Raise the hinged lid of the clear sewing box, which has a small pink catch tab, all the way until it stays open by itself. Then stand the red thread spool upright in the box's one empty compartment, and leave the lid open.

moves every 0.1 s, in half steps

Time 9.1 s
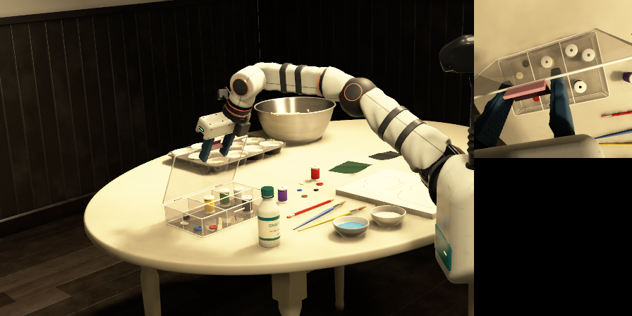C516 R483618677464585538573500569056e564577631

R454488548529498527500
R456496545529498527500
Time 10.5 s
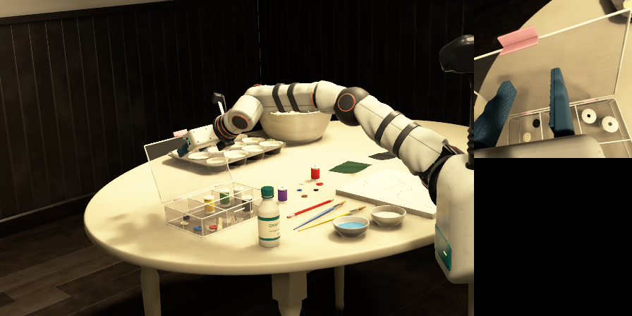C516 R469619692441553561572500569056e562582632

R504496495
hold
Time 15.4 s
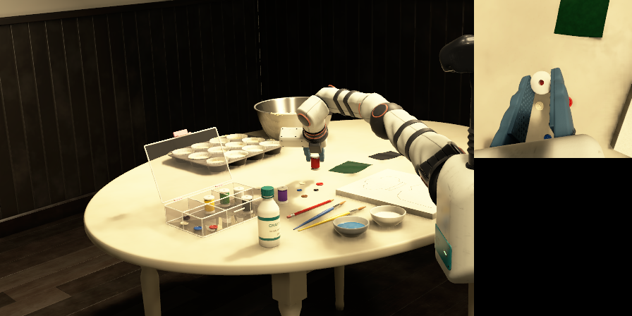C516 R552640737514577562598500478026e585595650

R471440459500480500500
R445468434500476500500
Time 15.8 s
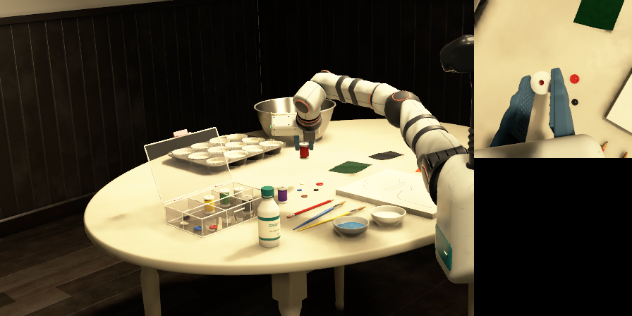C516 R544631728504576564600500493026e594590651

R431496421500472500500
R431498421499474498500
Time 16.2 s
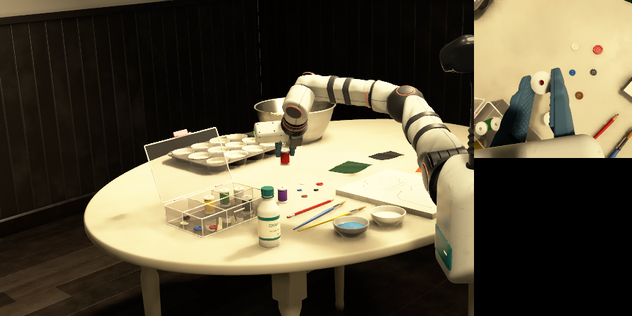C516 R527630709490576564599499516026e594586649

R430502420498472501500
R430502420498472501500
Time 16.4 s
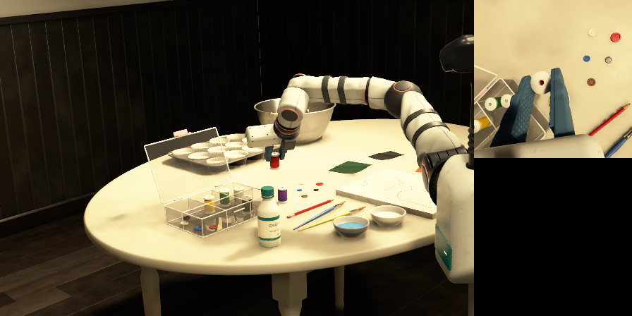C516 R520630701483576562596499526026e592582647

R430502420498472501500
R430502420498472501500
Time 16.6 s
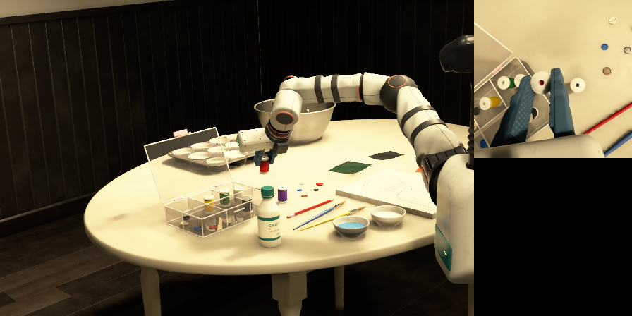C516 R512630692477576560593499536026e588578645

R430504420498472501500
R431504417498472501500
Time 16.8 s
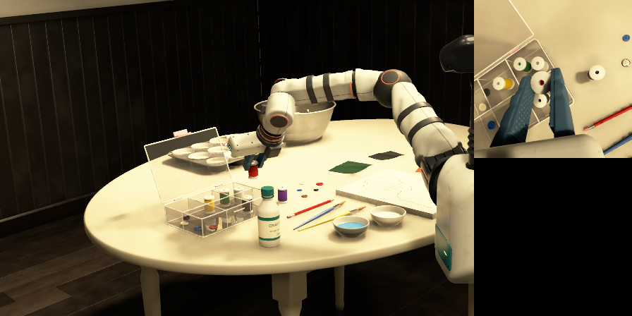C516 R504630684471577558589499545026e584574641

R431506417498470501500
R434508422498470501500
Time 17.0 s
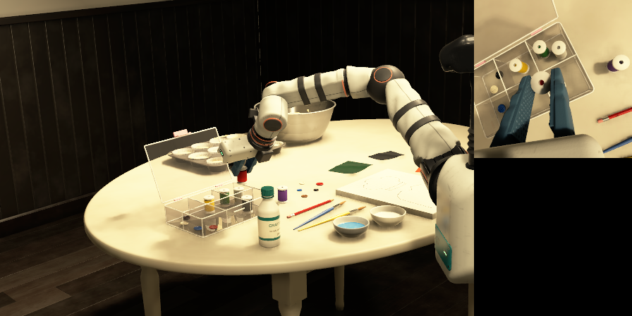C516 R497631675466577554584499554026e579571637

R452516442499472503500
R472520465499474503500
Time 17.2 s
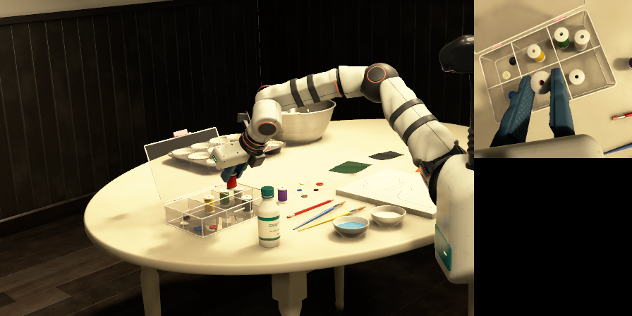C516 R491632668460576551578499563026e576570634

R489514483498484501500
hold
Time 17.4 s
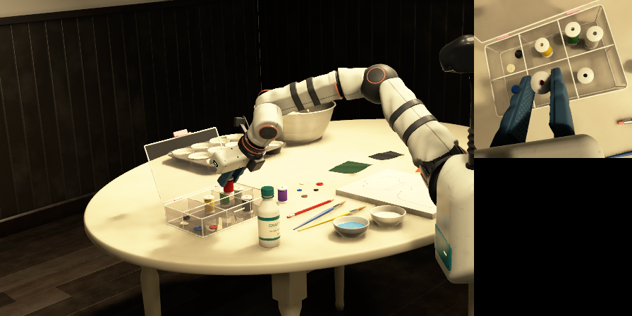C516 R490634667456576547573500568026e576571635

R500502496500498500500
R501500497
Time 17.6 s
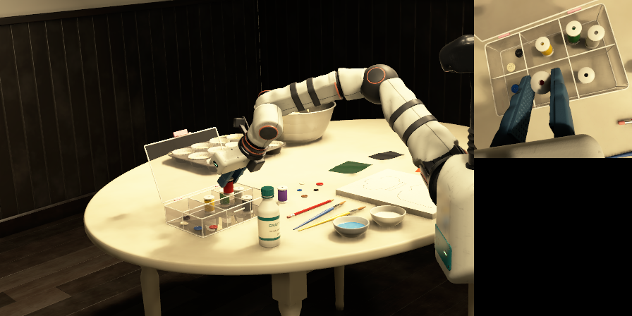C516 R489634666456577547573500568026e576571635

hold
hold
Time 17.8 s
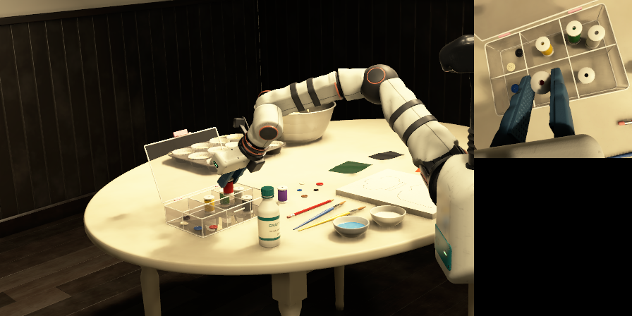C516 R489634667456577547573500569026e576571635

hold
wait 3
R501526502
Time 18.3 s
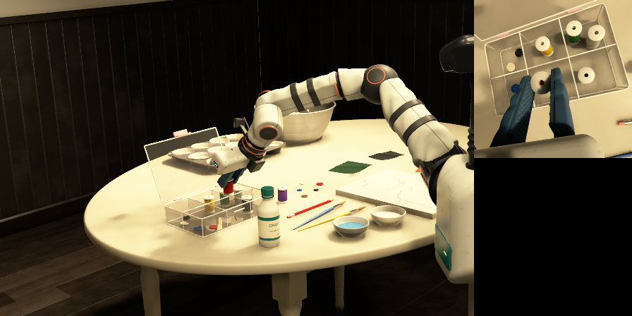C516 R489634667456577547573500569026e576571635

R500552504
R500558504
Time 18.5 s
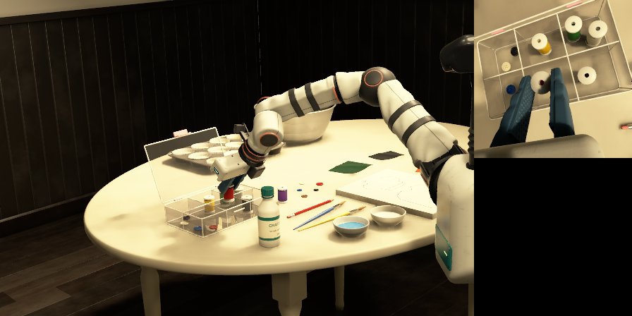C516 R489638667456577547573500568026e575573635

R502552499
R503538496
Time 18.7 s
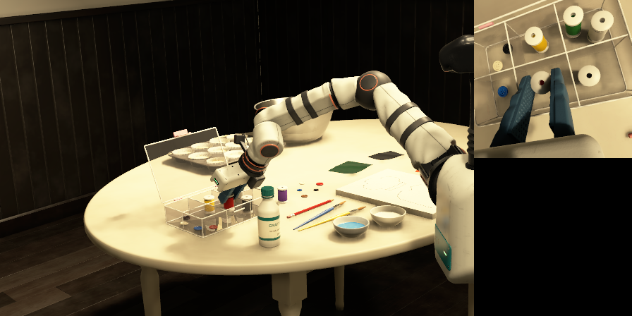C516 R489646668456577547573500568026e573575636

R503524496
R504514498
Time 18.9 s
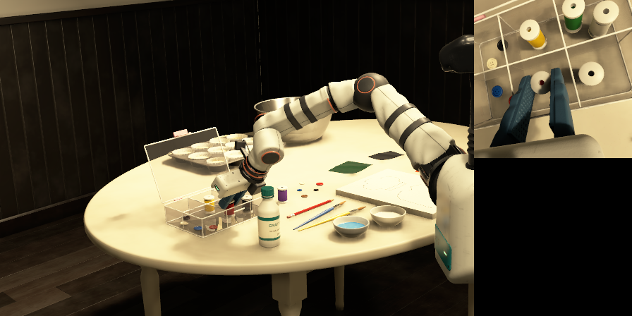C516 R489649667456577547573500569026e572576636

R502506499
hold
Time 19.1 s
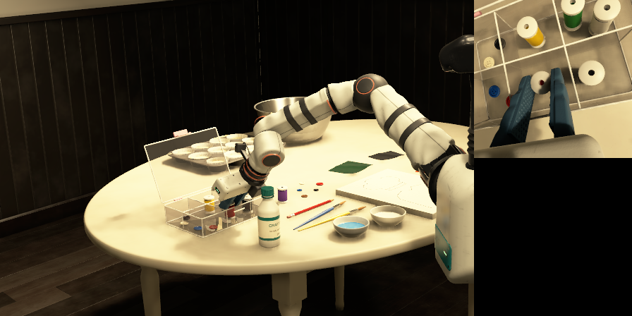C516 R489650668456577547573500569026e571576636

R501498497
hold
hold
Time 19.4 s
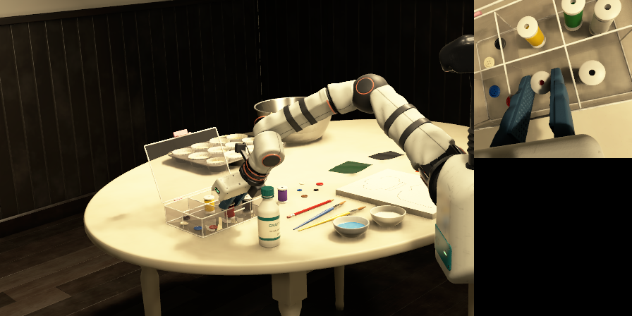C516 R489650667456577547573500569026e571576636

R502498499500500500510
R502498499500500500509
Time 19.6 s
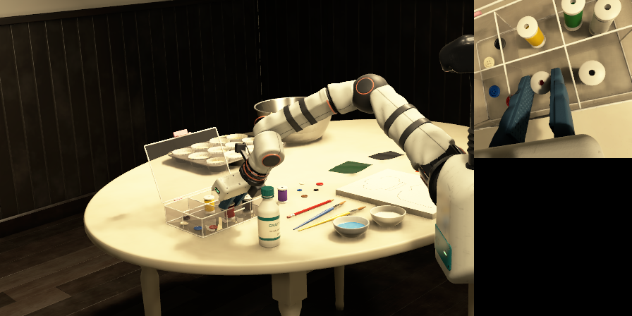C516 R489650667456577547573500569027e571576636

hold
hold
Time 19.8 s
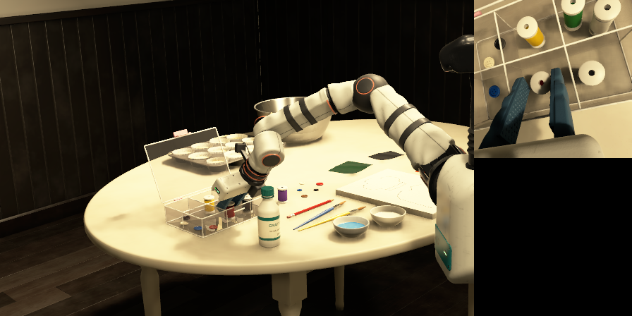C516 R489650668456577547573500569036e571576636

hold
R503492501
R505480502
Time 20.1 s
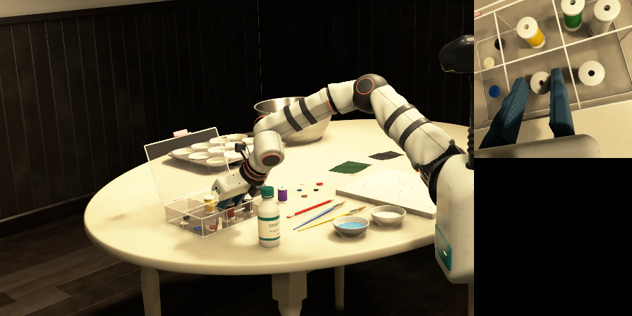C516 R490650668456577547573500569036e572576636

R504456500
R504436500500500500540
